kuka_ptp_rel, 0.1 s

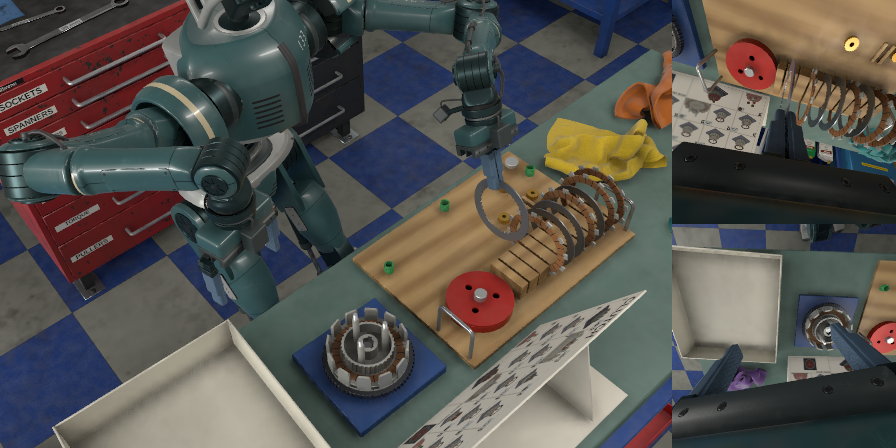R joints -7 118 26 104 -58 99 -155, 360 -389 1187, 0 0 -100, 0 100 0, 110. L joints 87 29 -72 97 73 -88 51, 540 72 1078, 39 -18 -91, 25 96 -8, 1. Torso joints 414. Base. Camera 902 -828 2032, -43 51 -74, 81 59 -6

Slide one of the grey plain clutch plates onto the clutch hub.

L: PTP_REL {A1 -0.85, A2 -0.76, A3 1.76, A4 -0.69, A5 1.71, A6 1.36, A7 0.91}
L: GRIP(0.0)
